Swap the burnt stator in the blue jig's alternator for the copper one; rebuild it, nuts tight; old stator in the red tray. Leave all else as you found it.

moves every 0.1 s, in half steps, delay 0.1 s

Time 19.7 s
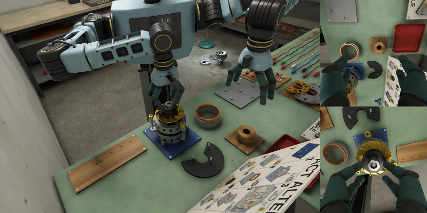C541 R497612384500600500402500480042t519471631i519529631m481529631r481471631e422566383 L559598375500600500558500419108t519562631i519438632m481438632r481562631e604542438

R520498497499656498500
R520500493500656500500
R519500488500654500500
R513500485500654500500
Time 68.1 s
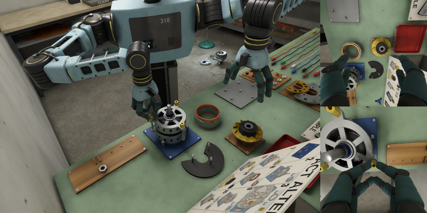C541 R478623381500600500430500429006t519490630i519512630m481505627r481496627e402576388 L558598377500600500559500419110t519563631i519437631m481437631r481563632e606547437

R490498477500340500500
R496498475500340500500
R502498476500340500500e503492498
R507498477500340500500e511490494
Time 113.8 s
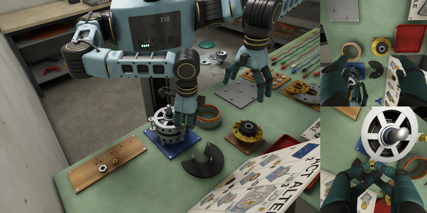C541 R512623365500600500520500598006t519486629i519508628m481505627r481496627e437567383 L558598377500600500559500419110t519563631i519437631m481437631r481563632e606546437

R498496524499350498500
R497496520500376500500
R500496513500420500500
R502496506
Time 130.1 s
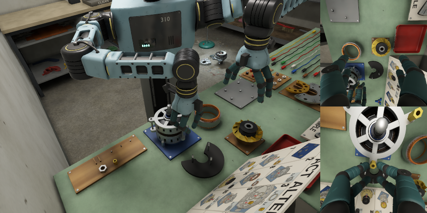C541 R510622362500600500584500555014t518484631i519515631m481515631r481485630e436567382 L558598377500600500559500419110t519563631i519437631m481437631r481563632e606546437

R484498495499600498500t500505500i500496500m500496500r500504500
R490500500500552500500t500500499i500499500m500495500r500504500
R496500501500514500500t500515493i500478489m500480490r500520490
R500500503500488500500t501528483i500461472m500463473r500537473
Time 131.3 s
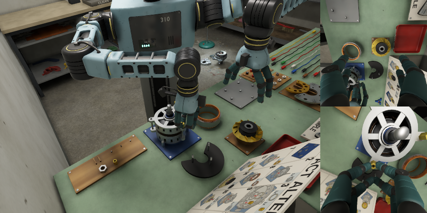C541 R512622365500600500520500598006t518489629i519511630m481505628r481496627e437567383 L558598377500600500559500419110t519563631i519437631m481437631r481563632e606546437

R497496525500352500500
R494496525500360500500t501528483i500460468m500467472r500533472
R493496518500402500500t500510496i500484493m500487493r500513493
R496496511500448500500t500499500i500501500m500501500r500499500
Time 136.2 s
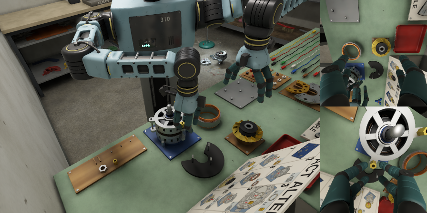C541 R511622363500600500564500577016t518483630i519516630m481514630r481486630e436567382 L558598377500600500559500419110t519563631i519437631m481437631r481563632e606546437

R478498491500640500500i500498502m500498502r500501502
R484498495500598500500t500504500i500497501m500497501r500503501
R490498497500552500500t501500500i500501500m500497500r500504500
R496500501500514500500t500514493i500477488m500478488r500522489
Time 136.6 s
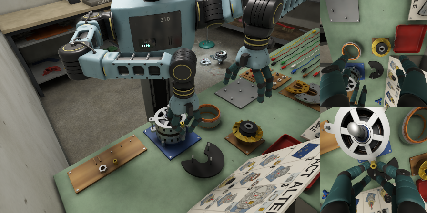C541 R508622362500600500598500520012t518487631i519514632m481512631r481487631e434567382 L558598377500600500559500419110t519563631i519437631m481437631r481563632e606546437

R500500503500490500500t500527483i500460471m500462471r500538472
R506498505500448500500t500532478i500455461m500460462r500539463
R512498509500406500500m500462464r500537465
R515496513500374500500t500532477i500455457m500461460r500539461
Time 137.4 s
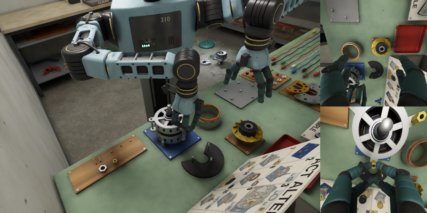C541 R512622364500600500549500587006t519490629i519511630m481504628r481495628e437567382 L558598377500600500559500419110t519563631i519437631m481437631r481563632e606546437

R501496527500352500500
R495496526500352500500
R489496526500360500500t499526484i500461469m500466471r500533472
R492496519500402500500t500510496i500484493m500487493r500513493
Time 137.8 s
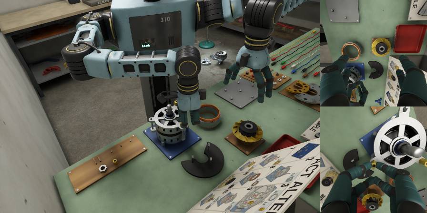C541 R512622367500600500470500596006t519490629i519511630m481504628r481495628e436568382 L558598377500600500559500419110t519563631i519437631m481437631r481563632e606546437

R494496512500448500500t500499500i500501500m500501500r500499500
R496498505500486500500t500497500i500503500m500503500r500497500
R498498501500510500500t500496500i500505500m500504500r500496500
R501498494500552500500t500493500i500508500m500511501r500490501
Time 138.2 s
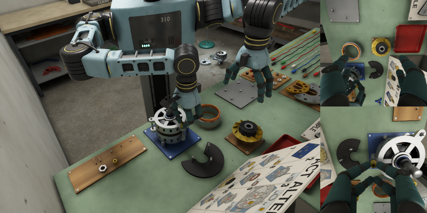C541 R511622369500600500443500582012t519486630i519514630m481507629r481492628e436567382 L558598377500600500559500419110t519563631i519437631m481437631r481563632e606546437

R503500488500594500500t500492501i500506501m500511502r500489502
R502500483500626500500t500496501m500510502r500491502
R500500480500640500500r500494502
R496498478498646501500i500501500m500504501
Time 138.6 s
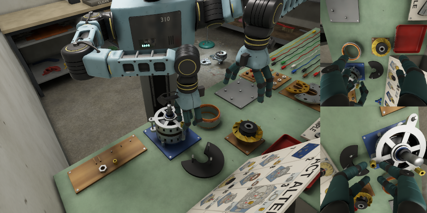C541 R512622367500600500488500599025t519479631i519520631m481518630r481482630e437567382 L558598377500600500559500419110t519563631i519437631m481437631r481563632e606546437

R491498479498648501500i500499500m500501501r500499501
R485498481500648500500t500506498i500488496m500489497r500511496
R482498483499648498500t500504500i500495500m500496500r500505500
R479498489499648498500t500503501i500496501m500496501r500504501
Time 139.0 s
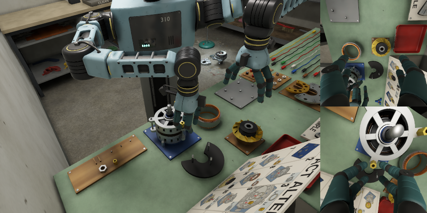C541 R511622363500600500563500577017t519482630i519515630m481515630r481485630e436567382 L558598377500600500559500419110t519563631i519437631m481437631r481563632e606546437

R478498491500640500500t500502501i500503501m500498501r500501501
R484500495500600500500t500504501m500496501r500504501
R490500497500552500500t500505500i500502500m500496500r500504500
R496500501500514500500t500505500m500497500
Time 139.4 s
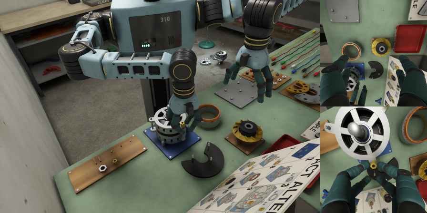C541 R508622362500600500598500519014t519486631i519516631m481512631r481488631e434567382 L558598377500600500559500419110t519563631i519437631m481437631r481563632e606546437

R500498503500488500500t500512495i500481493m500482492r500517492
R508498507500444500500t500523486i500464479m500466477r500533477
R514498509500398500500t500526483i500462474m500466473r500534473
R518496514500364500500t500519489i500470482m500475482r500525483
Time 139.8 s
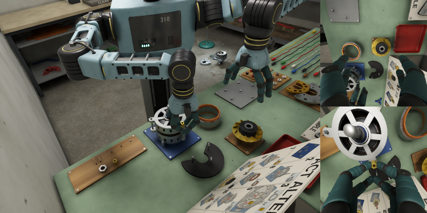C541 R509622362500600500595500531007t519490630i519512630m481505629r481495629e435567382 L558598377500600500559500419110t519563631i519437631m481437631r481563632e606546437

R517494519500346500500t499522487i500466477m500470477r500530478
R514494525500340500500t499525484i500462472m500467473r500533473
R509494528500338500500t500526483i500461471m500466471r500534472
R505494529500338500500
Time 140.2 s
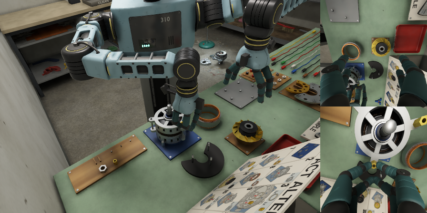C541 R512622364500600500542500591006t518490630i519512630m481504629r481495628e437567383 L558598377500600500559500419110t519563631i519437631m481437631r481563632e606546437

R498494530500340500500
R492494529500340500500t500527483r500534471
R488494527500348500500i500461470m500466470
R487494520500388500500t499527482r500535470
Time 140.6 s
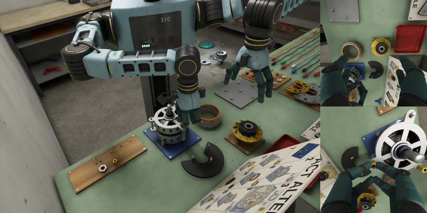C541 R512622368500600500457500590006t519489630i519512630m481504629r481495628e436567382 L558598377500600500559500419110t519563631i519437631m481437631r481563632e606546437

R490494513500434500500
hold
hold
Rt500528482i500460469m500465469
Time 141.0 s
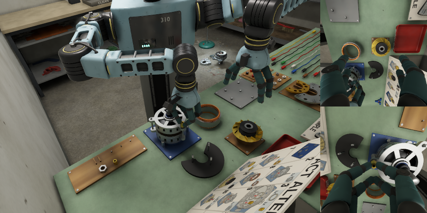C541 R511622369500600500425500567006t518489630i519512630m481504628r481495628e435568382 L558598377500600500559500419110t519563631i519437631m481437631r481563632e606546437

hold
R498494504t500522487i500468478m500471478r500529478
R498494504500506500500t500508496i500488494m500489494r500511494
R498496504500510500500t500499500i500501500m500501500r500499500
R498496504500512500500t500497500i500503500m500503500r500497500
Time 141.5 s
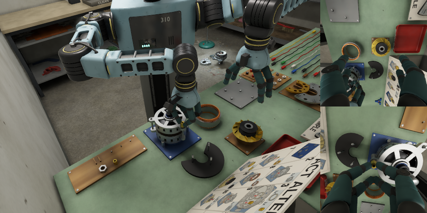C541 R511622370500600500426500567008t518488630i519512630m481505629r481494629e435568382 L558598377500600500559500419110t519563631i519437631m481437631r481563632e606546437

R498496501498520501500t500496500i500505500m500504500r500496500
R502498493498556501500
R505500486500596500500i500501500
R505502481500626500500m500505501r500495501
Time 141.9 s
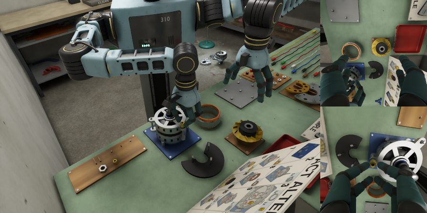C541 R511621369500600500439500579017t518484630i519517630m481509629r481490629e436567382 L558598377500600500559500419110t519563631i519437631m481437631r481563632e606546437

R504502479500640500500i500501500m500507501r500494501
R500500480500644500500t500499501i500502501m500507502r500494502
R495500481500646500500t500498501m500505501r500495501
R491500482500646500500m500503501
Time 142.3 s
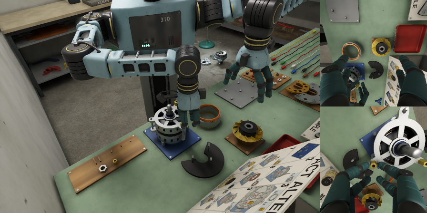C541 R512622366500600500509500600018t518483631i519517630m481515630r481485630e437567383 L558598377500600500559500419110t519563631i519437631m481437631r481563632e606546437

R485500481500648500500t500504501i500496501m500497501r500503501
R482500483500648500500t500505500
R480500487498640501500t500506500i500495500m500495500
R485498494498598501500t500505500m500495500r500505500
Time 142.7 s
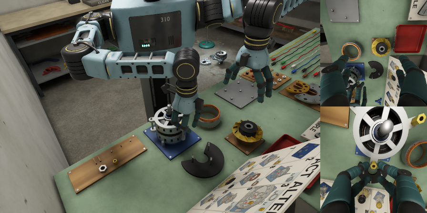C541 R510622363500600500578500562013t518486631i519515632m481514631r481486631e436567382 L558598377500600500559500419110t519563631i519437631m481437631r481563632e606546437

R490498497500552500500t500515493i500477489m500479489r500521489
R496498501499514498500t500526483i500460472m500463473r500538473
R500498503499490498500t501529480i500457465m500464469r500537469
R505496506500448500500t500525484i500461471m500470476r500530476
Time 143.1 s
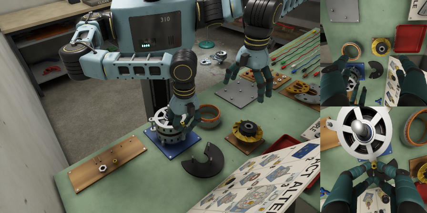C541 R509622362500600500594500535006t518490630i519512631m481505628r481495628e435567382 L558598377500600500559500419110t519563631i519437631m481437631r481563632e606546437

R510496510500406500500t500525484i500460470m500469475r500531475
R514494515500374500500t500526483i500459468m500468473r500532473
R513494520500360500500i500459467m500467473r500533473
R510494523500356500500
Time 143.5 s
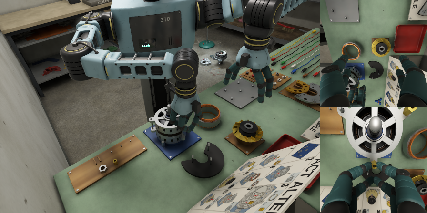C541 R511622363500600500566500575006t518490630i519512631m481504628r481495628e437567382 L558598377500600500559500419110t519563631i519437631m481437631r481563632e606546437

R505494526500354500500
R501492527500352500500
R495492526500352500500t500527482i500458467m500467472r500533472
R489492526500352500500i500458466m500466471r500534471
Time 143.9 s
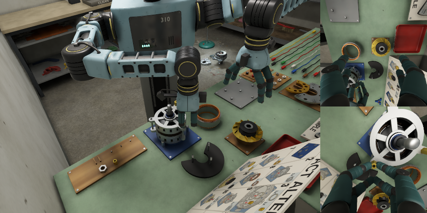C541 R512622366500600500492500600006t519490630i519512630m481504628r481495628e437568382 L558598377500600500559500419110t519563631i519437631m481437631r481563632e606546437

R485492524498360501500t500528482
R488496517498398501500t500528482i500457464m500466470r500535470
R492500509500442500500t500529481i500456462m500464468r500536468
hold
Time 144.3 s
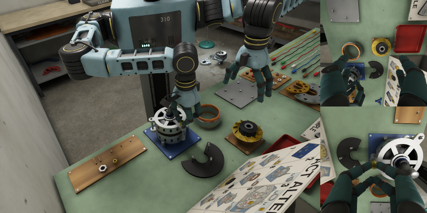C541 R511621370500600500430500571006t518490629i519512630m481504628r481495628e435567382 L558598377500600500559500419110t519563631i519437631m481437631r481563632e606546437

hold
hold
hold
R497480502500498500500
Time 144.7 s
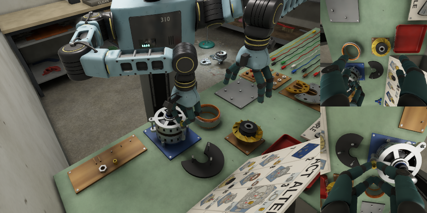C541 R511621370500600500426500567006t518490629i519512630m481504628r481495628e435567382 L558598377500600500559500419110t519563631i519437631m481437631r481563632e606546437

R493460500500496500500
R477428500500486500500
R453406498500470500500
R411414495500448500500
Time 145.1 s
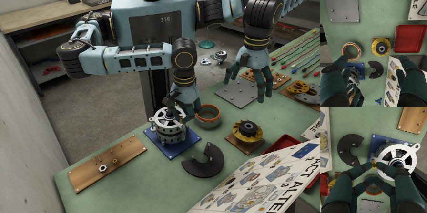C541 R509614369500600500423500564006t518490629i519512630m481504628r481495628e432563382 L558598377500600500559500419110t519563631i519437631m481437631r481563632e606546437

R371436490500426500500
R338468486500410500500
R321490484501402502500
R317514482500398503500
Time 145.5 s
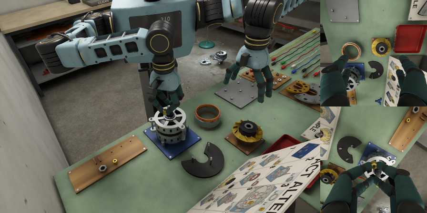C541 R490605367501600500404501529006t518490629i519512630m481504628r481495628e412562385 L558598377500600500559500419110t519563631i519437631m481437631r481563632e606546437

R326536480500396503500
R356576480500404503500
R389614480501414502500
R420642481501426502500e444548538
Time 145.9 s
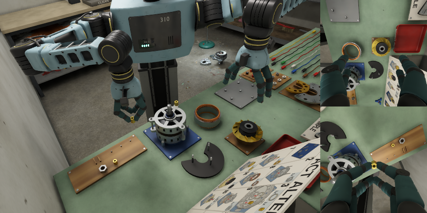C541 R464612363501600500403501475006t518490629i519512630m481504628r481495628e392568393 L558598377500600500559500419110t519563631i519437631m481437631r481563632e606546437

R440652481500436503500e462548529
R457642487498452501500
R474626492498468501500
R486598498
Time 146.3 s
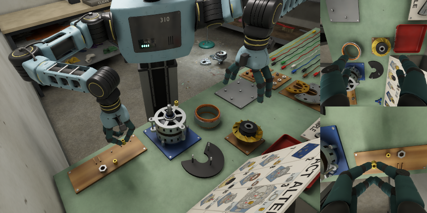C541 R455635360500600501417500445006t518490629i519512630m481504628r481495628e387576397 L558598377500600500559500419110t519563631i519437631m481437631r481563632e606547437

R496572501t500522487i500463474m500471478r500529478
R498544501t500508496i500486493m500489494r500511494
R500522503t500499500i500501500m500501500r500499500
Rt500497500i500503500m500503500r500497500
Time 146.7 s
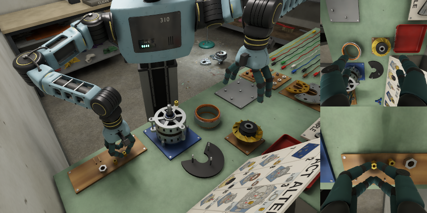C541 R454646360500600501419500441008t518489630i519513631m481505628r481494628e388579397 L558598377500600500559500419110t519563631i519437631m481437631r481563632e606547437

Rt500496500i500504500m500504500r500496500
hold
Rm500504500r500496500
Rt500498501m500506502r500494502
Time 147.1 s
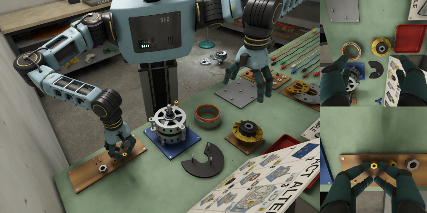C541 R453647360500600500419500441016t518485630i519517631m481509628r481490628e388579397 L558598377500600500559500419110t519563631i519437631m481437631r481563632e606547437

Rt500498501i500501500m500507502r500494502
Rt500498501m500506502r500494502
R500494503m500504501
R500466503t500498500m500503501r500497501
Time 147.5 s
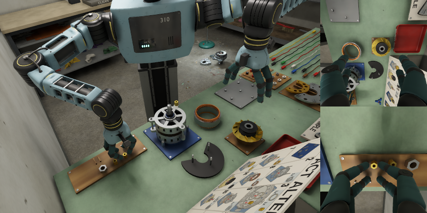C541 R454647360500600500419500441019t518483631i519518631m481516630r481484630e388579397 L558598377500600500559500419110t519563631i519437631m481437631r481563632e606547437

R502432503500504500500
R518398514500524500500
R536378528500548500500
R560366545500576500500
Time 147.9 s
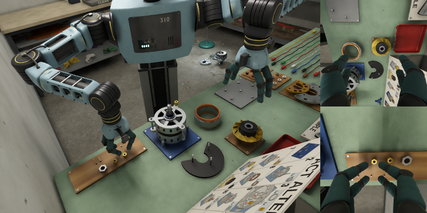C541 R455636361500600500416500446020t518481631i519518631m481518631r481482631e388575397 L558598377500600500559500419110t519563631i519437631m481437631r481563632e606547437

R577364557500598500500
R590372562500616500500e561448458 Le500500497
R598386566502628499500e573448457
R604418566503636500500e583454457
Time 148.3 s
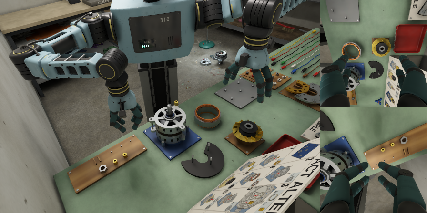C541 R467615369500600499400500496021t518481631i519518631m481518631r481482631e395568391 L558598377500600500559500419110t519563631i519437631m481437631r481563632e606547437

R607448564502640499500
R605476561502642499500
R602490558502642499500
R599498553502644499500
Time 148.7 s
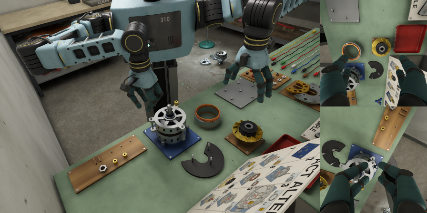C541 R484607379500600500425500566021t518481631i519518631m481518631r481482631e410563385 L558598377500600500559500419110t519563631i519437631m481437631r481563632e606547437

R596500553502644499500
R591500549500644500500
R585500548500640500500
R571500544499626498500
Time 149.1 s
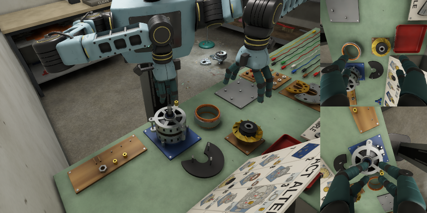C541 R499607387499600500494500600021t518481631i519518631m481518631r481482631e425560383 L558598377500600500559500419110t519563631i519437631m481437631r481563632e606547437

R558500536499606498500
R536500528500572497500
R519500515500542497500
hold
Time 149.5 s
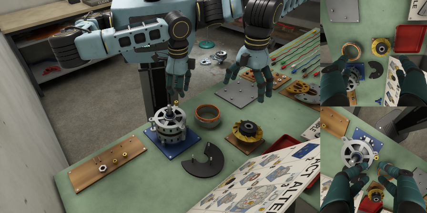C541 R508607392499600500547500588021t518481631i519518631m481518631r481482631e433558383 L558598377500600500559500419110t519563631i519437631m481437631r481563632e606547437

hold
R498498501500502500500
hold
hold
